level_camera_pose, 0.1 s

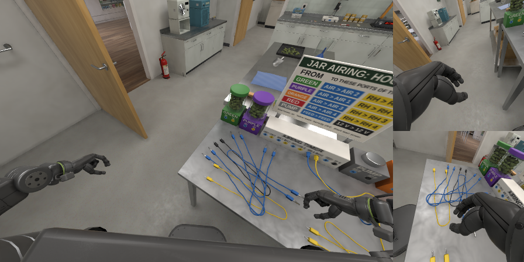R 402 526 81, -28 93 -25, -40 13 91, 20, tips 12 23 104, 20 56 105, 6 56 105, -8 34 56, -18 33 50. L -379 513 229, 37 93 1, 2 1 -100, 21, tips 13 -22 105, 20 -56 106, 5 -56 105, -8 -34 56, -18 -33 50. Base. Head 4 50. Camera 654, 0 77 64, 100 0 0
R601632270472593475460513591020t500500500i500500500m500500500r500500500l500500500 L405628307537593501502501400021t500500500i500500500m500500500r500500500l500500500 B500500500 E500500

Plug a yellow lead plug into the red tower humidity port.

R592632263480593468426507567021
